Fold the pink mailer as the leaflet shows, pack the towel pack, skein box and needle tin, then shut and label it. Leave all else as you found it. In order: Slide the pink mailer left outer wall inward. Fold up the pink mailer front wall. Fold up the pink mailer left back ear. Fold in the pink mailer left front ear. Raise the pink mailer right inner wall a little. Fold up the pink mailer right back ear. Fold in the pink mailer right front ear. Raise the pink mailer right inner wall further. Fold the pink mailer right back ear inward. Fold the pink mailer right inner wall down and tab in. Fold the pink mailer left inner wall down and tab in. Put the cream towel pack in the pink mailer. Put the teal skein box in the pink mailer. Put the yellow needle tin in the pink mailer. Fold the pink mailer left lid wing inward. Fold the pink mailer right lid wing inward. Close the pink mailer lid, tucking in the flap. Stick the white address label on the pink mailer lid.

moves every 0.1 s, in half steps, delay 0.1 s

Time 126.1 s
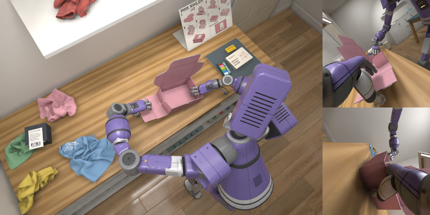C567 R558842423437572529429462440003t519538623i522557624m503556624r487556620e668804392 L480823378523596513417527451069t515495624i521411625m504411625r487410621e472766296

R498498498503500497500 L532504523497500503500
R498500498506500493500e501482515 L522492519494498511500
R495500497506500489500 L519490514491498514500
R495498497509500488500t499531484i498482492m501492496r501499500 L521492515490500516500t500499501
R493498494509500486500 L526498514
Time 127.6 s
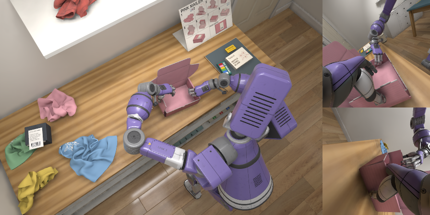C567 R557842423453580538424485437011t520533624i521560625m504559624r488559621e666797400 L517813400505600502414505448068t515494625i521411625m504411625r487410621e477754320

R500512498 L535512520509500486500
R500512498i500502500 L501494494
Rt496499501i500503501m500502501r499501501 L473474472502500498500
Rt497503500i500499500m500501501r499497501 L459462461500500502500
Rt498508498i500496499m500499500 L454460457497500503500
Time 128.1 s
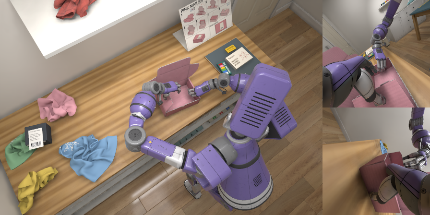C567 R557843422453580537424484437016t517531624i521564625m504561625r488562621e666798400 L520811400511599506415512449069t514495624i521411625m504411625r487410621e475755316

Rt501510497i500493498 L453456461t501498500e488472459
Rt501506498i500497499 L454452466t501499500
Rt501503499r500499500 L470468479t501500500
Rt501501500i500501501 L487488493t500502500
Rt501501500i500502501
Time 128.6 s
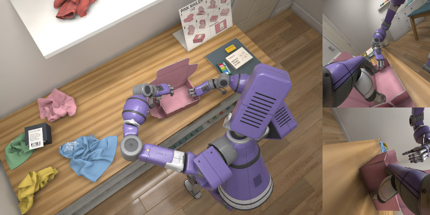C567 R557843422453580537424484438010t517535623i521559624m504560624r487558622e666798400 L510802392510599506415511449067t516493625i521411625m504411625r487410621e473750308

Rt500500501
Rt500499500m500501500 L494502499
Rt499498500i500501500 L460512487500502500500t500501500
Rm500501501 L422524473502504498500
Rt498499501 L401532464502506498500
